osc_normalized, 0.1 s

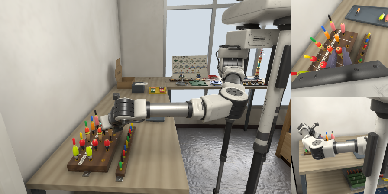R 828 235 113, 41 -67 -62, -85 -52 0, 18. Base. Camera 657 866 457, 2 -95 -32, -100 -2 -2

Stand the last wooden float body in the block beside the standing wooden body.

[-0.001, 0.000, -0.030, 0.001, -0.007, 0.000, 0.75, 0.000, 0.000, 0.000]
